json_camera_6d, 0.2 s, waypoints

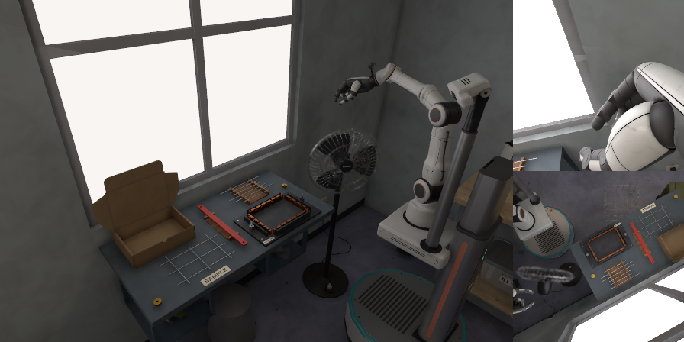R 448 -387 1909, -68 72 13, -34 -47 82, 18, tips 22 36 177, 22 89 179, 9 62 105, -14 57 94, -30 55 85. Base. Camera 1101, 0 -86 -51
{"arm": {"position": [0.448, -0.387, 1.909], "rotation": [-0.650, -0.514, -0.559, -0.336, -0.466, 0.819], "gripper": 0.018, "thumb": [0.022, 0.036, 0.177], "index": [0.022, 0.089, 0.179], "middle": [0.009, 0.062, 0.105], "ring": [-0.014, 0.057, 0.094], "little": [-0.030, 0.055, 0.085]}, "base": [0.000, 0.000, 0.000]}

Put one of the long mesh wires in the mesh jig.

{"arm": {"position": [0.401, -0.401, 1.915], "rotation": [-0.663, -0.450, -0.597, -0.377, -0.489, 0.787], "gripper": 0.006, "thumb": [0.022, 0.047, 0.177], "index": [0.023, 0.082, 0.179], "middle": [0.009, 0.062, 0.105], "ring": [-0.014, 0.057, 0.094], "little": [-0.030, 0.055, 0.086]}, "base": [0.000, 0.000, 0.000]}
